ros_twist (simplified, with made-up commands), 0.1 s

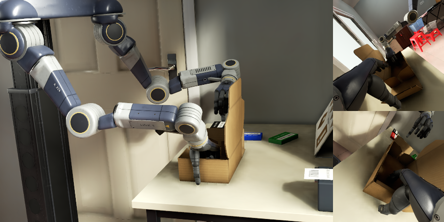R 527 23 15, 1 4 -100, -15 99 3, 73, tips 15 3 124, 24 91 126, 6 91 125, -10 40 67, -21 39 60. L 462 314 129, 11 -44 -89, -23 86 -45, 96, tips 15 12 123, 22 -104 125, 4 -107 126, -13 -104 122, -28 -99 105. Base. Camera 1125 -1115 498, -52 83 -21, 85 51 -7

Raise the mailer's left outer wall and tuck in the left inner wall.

right_twist: {linear: {x: 0.000, y: 0.000, z: 0.000}, angular: {x: 0.00, y: 0.00, z: 0.00}}
right_gripper: {position: 0.080}
right_thumb: {thumb_x: 0.000, thumb_y: 0.000, thumb_z: 0.000}
right_index: {index_x: 0.000, index_y: 0.000, index_z: 0.000}
right_middle: {middle_x: 0.000, middle_y: 0.000, middle_z: 0.000}
right_ring: {ring_x: 0.000, ring_y: 0.000, ring_z: 0.000}
right_little: {little_x: 0.000, little_y: 0.000, little_z: 0.000}
left_twist: {linear: {x: 0.006, y: -0.038, z: -0.146}, angular: {x: -0.47, y: -0.05, z: 0.00}}
left_gripper: {position: 0.096}
left_thumb: {thumb_x: 0.000, thumb_y: 0.000, thumb_z: 0.000}
left_index: {index_x: 0.000, index_y: 0.000, index_z: 0.000}
left_middle: {middle_x: 0.000, middle_y: 0.000, middle_z: 0.000}
left_ring: {ring_x: 0.000, ring_y: 0.000, ring_z: 0.000}
left_little: {little_x: 0.000, little_y: 0.000, little_z: 0.000}
cmd_vel: {linear: {x: 0.000, y: 0.000}, angular: {z: 0.00}}
